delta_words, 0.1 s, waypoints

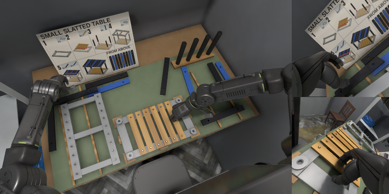R 175 794 223, 8 100 3, -93 8 -35, 33, tips 13 15 105, 20 61 104, 5 60 104, -8 34 55, -18 33 50. L -358 710 338, 0 100 0, 35 0 -94, 38, tips 13 -14 104, 20 -65 105, 6 -64 105, -9 -34 55, -19 -34 49. Base. Camera 847, 2 92 38, 100 -2 0

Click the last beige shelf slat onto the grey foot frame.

R right 4 down 8 away 1 tipright 1 open 9t500498500i501508503m500511502r500500500l500500500 L away 1 tipaway 0 close 1t500500500i500500500m500500500r500500500l500500500 B500500500
